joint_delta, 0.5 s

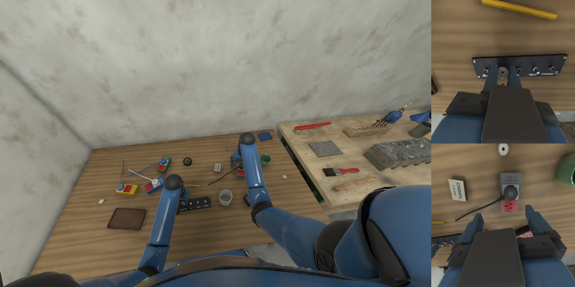R joints 1 19 95 0 -112 -1, 546 -224 111, 4 0 -100, 0 -100 0, 94. L joints -16 -2 110 0 -107 3, 403 121 44, 0 -1 -100, -22 -98 1, 25. Torso joints 758. Base. Camera 108 -12 831, 65 -10 -75, -15 -99 0

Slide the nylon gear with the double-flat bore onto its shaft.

R500501497500502500500 L520566474499459480475 B500500500
